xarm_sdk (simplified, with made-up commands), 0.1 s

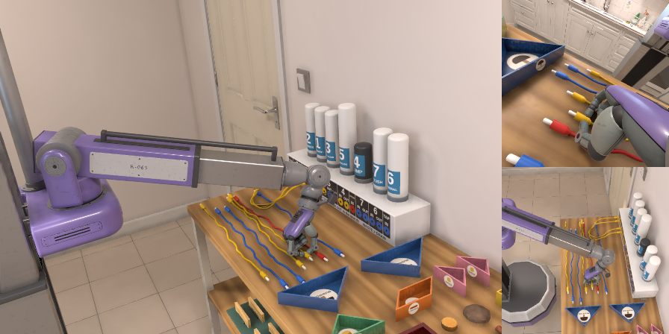R 580 -327 -3, 9 -28 -96, -99 3 -11, 0, tips 18 36 105, 19 56 103, 7 31 74, -8 28 67, -17 31 58. Base. Camera -2 -1341 767, 37 85 -38, 89 -44 -11
arm.set_servo_cartesian([579.7, -326.9, -2.9, -173.7, -15.7, -93.2])
arm.set_gripper_position(0)
arm.move_thumb(18.3, 36.0, 105.3)
arm.move_index(19.4, 56.1, 102.6)
arm.move_middle(6.6, 31.4, 73.8)
arm.move_ring(-7.9, 28.0, 66.9)
arm.move_little(-16.7, 30.5, 57.7)
base.move(0.0, 0.0, 0.0)

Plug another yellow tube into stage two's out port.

arm.set_servo_cartesian([579.4, -326.8, 8.0, -173.8, -15.7, -93.2])
arm.move_thumb(22.1, 63.4, 81.9)
arm.move_index(25.4, 32.9, 81.5)
arm.move_middle(6.5, 31.4, 72.0)
arm.move_ring(-8.0, 27.9, 64.8)
arm.move_little(-16.4, 31.1, 57.5)
base.move(-0.1, 0.0, 0.0)
